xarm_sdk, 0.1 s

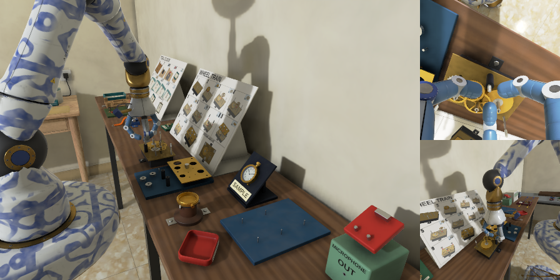R 365 288 938, 0 -1 -100, 6 100 -1, 22, tips 0 -19 133, 17 9 133, -16 9 133. Base. Camera 189 -604 1303, 39 84 -38, 90 -43 -1
arm.set_servo_cartesian([365.5, 288.4, 938.4, -179.7, 0.3, 176.4])
arm.set_gripper_position(130)
arm.move_thumb(0.0, -19.3, 132.6)
arm.move_index(16.5, 9.2, 132.8)
arm.move_middle(-15.9, 9.0, 132.6)
base.move(0.0, 0.0, 0.0)

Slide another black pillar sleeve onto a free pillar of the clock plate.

arm.set_servo_cartesian([365.9, 288.6, 943.4, -179.6, 0.2, 176.4])
arm.set_gripper_position(128)
arm.move_thumb(0.0, -19.6, 132.7)
arm.move_index(16.4, 9.1, 132.9)
arm.move_middle(-16.1, 9.2, 132.8)
base.move(0.0, 0.1, 0.0)
